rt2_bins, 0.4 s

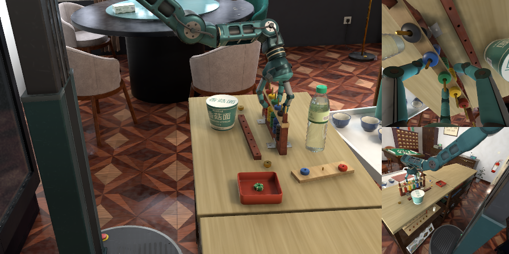R 599 23 915, -4 0 -100, -45 90 2, 70, tips 0 -51 153, 25 14 153, -44 25 152. Base. Camera 222 -1224 1492, 6 89 -46, 100 -9 -4

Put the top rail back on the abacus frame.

0 128 128 135 128 128 128 141 128 129 128 127 127 128 128 128 128 128 128 128
